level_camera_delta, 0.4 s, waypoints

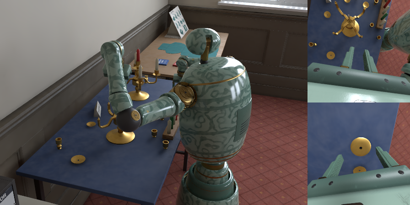R 215 932 2030, 1 100 0, 99 -1 -11, 88. L -124 602 1355, 12 90 41, 96 -1 -27, 26. Base. Camera 985, 2 45 89, 100 -3 0

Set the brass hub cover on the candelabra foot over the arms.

R507543498500500500500 L499500501 B500500500
